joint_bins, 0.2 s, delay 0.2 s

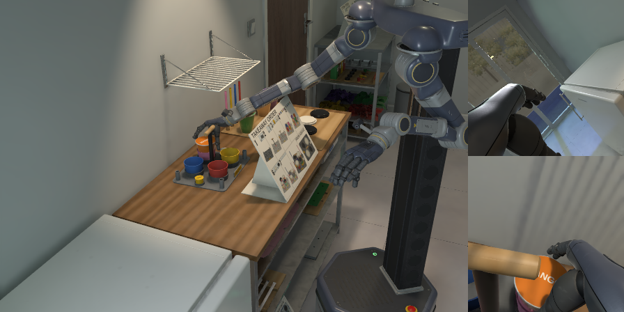R joints 40 48 -76 46 0 -30 95, 694 -344 94, 42 17 -89, 69 -70 19, 96, tips 11 -17 121, 22 111 122, 4 111 125, -10 43 56, -21 42 51. L joints -8 -32 36 136 3 -42 17, 360 388 287, 43 25 -87, -75 -43 -50, 96, tips 15 12 123, 21 -106 124, 4 -106 125, -13 -107 122, -28 -104 102. Torso joints 725. Base. Camera 828 1459 1009, -12 -87 -48, -99 16 -5

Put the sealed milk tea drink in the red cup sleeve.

142 130 125 151 138 113 114 255 128 128 128 128 128 128 128 128 128 128 128 128 128 128 128 128 128 128 128 128 128 128 255 128 128 128 128 128 128 128 128 128 128 128 128 128 128 128 128 128 128 128
